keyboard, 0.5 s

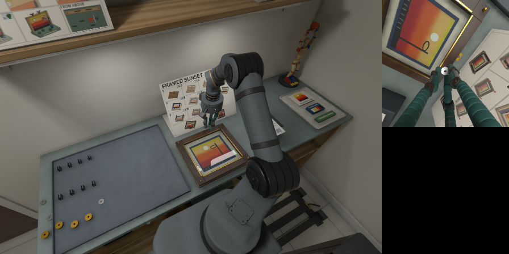R 96 739 622, 0 100 -1, -98 -1 -19, 22. Base. Head -26 50. Camera 825, 0 77 64, 100 0 0

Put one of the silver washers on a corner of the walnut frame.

> d74 f8 w51 x8
